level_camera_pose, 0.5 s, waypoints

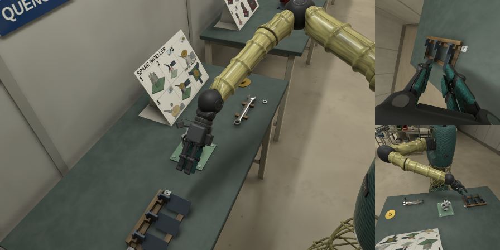R -69 783 608, -40 70 -59, 31 71 63, 30. Camera 949, -6 69 72, 100 8 0
R483696402460570441531571563030

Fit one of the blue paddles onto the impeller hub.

R478714400464567435531574560030
